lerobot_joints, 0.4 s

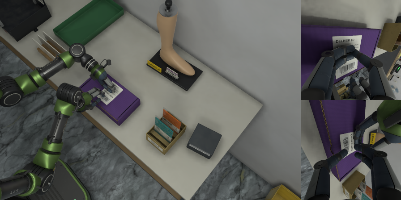R joints -27 13 103 -4 -109 16, 589 -1 109, 73 11 -68, 67 13 74, 15, tips 0 -17 144, 12 16 147, -12 16 147. L joints -3 29 63 74 -80 92, 667 9 77, 12 -55 -82, 7 -82 56, 0, tips 0 8 145, 12 0 143, -12 2 143. Torso joints 633. Base. Camera 379 -602 1267, 29 33 -90, 74 -67 0
{"right_j1.pos": -27.3, "right_j2.pos": 12.7, "right_j3.pos": 103.0, "right_j4.pos": -3.5, "right_j5.pos": -109.1, "right_j6.pos": 16.1, "right_grip.pos": 12, "right_thumb_x.pos": 0.0, "right_thumb_y.pos": -16.6, "right_thumb_z.pos": 143.9, "right_index_x.pos": 11.5, "right_index_y.pos": 15.8, "right_index_z.pos": 146.5, "right_middle_x.pos": -11.5, "right_middle_y.pos": 16.0, "right_middle_z.pos": 146.6, "left_j1.pos": -3.1, "left_j2.pos": 28.7, "left_j3.pos": 63.5, "left_j4.pos": 73.7, "left_j5.pos": -79.7, "left_j6.pos": 91.9, "left_grip.pos": 0, "left_thumb_x.pos": 0.0, "left_thumb_y.pos": 8.2, "left_thumb_z.pos": 144.9, "left_index_x.pos": 11.5, "left_index_y.pos": 0.4, "left_index_z.pos": 142.9, "left_middle_x.pos": -11.5, "left_middle_y.pos": 1.5, "left_middle_z.pos": 143.0, "t1.pos": 632.6, "forward.pos": 0.0, "left.pos": 0.0, "turn_left.pos": 0.0}

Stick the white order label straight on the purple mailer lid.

{"right_j1.pos": -27.9, "right_j2.pos": 11.6, "right_j3.pos": 105.6, "right_j4.pos": -3.6, "right_j5.pos": -111.0, "right_j6.pos": 16.6, "right_grip.pos": 12, "right_thumb_x.pos": 0.0, "right_thumb_y.pos": -16.9, "right_thumb_z.pos": 145.3, "right_index_x.pos": 11.5, "right_index_y.pos": 15.5, "right_index_z.pos": 146.8, "right_middle_x.pos": -11.5, "right_middle_y.pos": 16.1, "right_middle_z.pos": 146.6, "left_j1.pos": -3.1, "left_j2.pos": 29.2, "left_j3.pos": 60.4, "left_j4.pos": 74.9, "left_j5.pos": -79.3, "left_j6.pos": 89.6, "left_grip.pos": 0, "left_thumb_x.pos": 0.0, "left_thumb_y.pos": 5.7, "left_thumb_z.pos": 144.2, "left_index_x.pos": 11.5, "left_index_y.pos": -6.4, "left_index_z.pos": 145.3, "left_middle_x.pos": -11.5, "left_middle_y.pos": -7.3, "left_middle_z.pos": 145.7, "t1.pos": 631.6, "forward.pos": 0.1, "left.pos": 0.0, "turn_left.pos": 0.0}
